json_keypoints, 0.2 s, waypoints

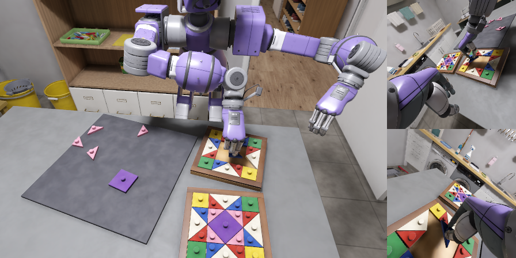R 500 159 68, 0 0 -100, 100 7 0, 2, tips 15 34 124, 16 58 126, 7 44 69, -10 41 61. L 446 404 150, 0 0 -100, -76 65 0, 25, tips 15 -27 124, 21 -67 125, 4 -67 125, -12 -67 122. Base. Camera 1040 86 638, -74 -8 -67, -11 99 1
{"right": {"points": [500.7, 159.1, 187.8, 489.3, 158.0, 67.8, 511.3, 159.6, 67.8], "thumb": [15.2, 33.7, 124.3], "index": [16.0, 57.5, 126.1], "middle": [6.5, 44.0, 68.7], "ring": [-9.9, 41.4, 60.5]}, "left": {"points": [445.1, 403.8, 270.5, 428.4, 418.5, 150.4, 462.6, 389.2, 150.5], "thumb": [15.0, -26.8, 124.5], "index": [21.0, -66.9, 125.5], "middle": [4.1, -67.0, 125.2], "ring": [-12.4, -67.1, 121.6]}, "base": [0.0, 0.0, 0.000]}

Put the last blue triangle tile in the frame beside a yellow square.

{"right": {"points": [509.7, 191.5, 185.8, 500.0, 191.8, 65.8, 520.5, 191.4, 65.9], "thumb": [16.1, 40.7, 122.6], "index": [17.0, 50.7, 124.1], "middle": [6.5, 43.9, 68.5], "ring": [-9.9, 41.4, 60.4]}, "left": {"points": [445.0, 403.8, 270.7, 428.6, 418.2, 150.6, 462.5, 389.1, 150.8], "thumb": [15.2, -26.8, 124.5], "index": [20.9, -67.0, 124.6], "middle": [4.1, -66.5, 125.4], "ring": [-12.5, -67.0, 121.7]}}
